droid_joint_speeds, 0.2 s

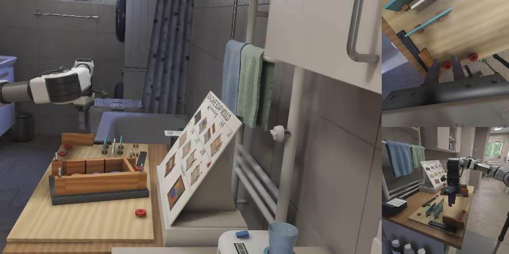R joints 30 100 -83 122 -78 91 -74, 583 218 115, 1 0 -100, -23 -97 0, 26. Torso joints 616. Camera 760 -1424 552, 14 96 -25, 99 -13 7

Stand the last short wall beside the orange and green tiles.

[-0.53, -0.02, -0.15, -0.10, -0.10, -0.06, -0.12, 0.76, 0.000]
